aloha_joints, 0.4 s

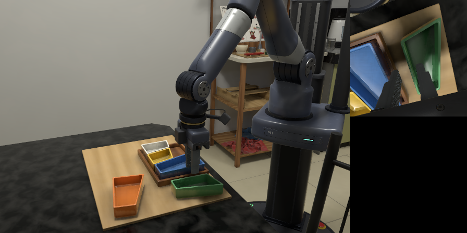R joints 20 48 86 0 46 21, 506 -162 824, 0 0 -100, 66 75 0, 26. Torso joints 479. Base. Camera 1191 176 1249, -82 -46 -35, -49 87 -1
[0.349, 0.837, 1.494, -0.001, 0.807, 0.368, 0.24, 0.479, 0.000, 0.000, 0.000]

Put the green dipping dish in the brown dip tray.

[0.347, 0.846, 1.491, 0.002, 0.800, 0.368, 0.24, 0.479, 0.000, 0.000, 0.000]
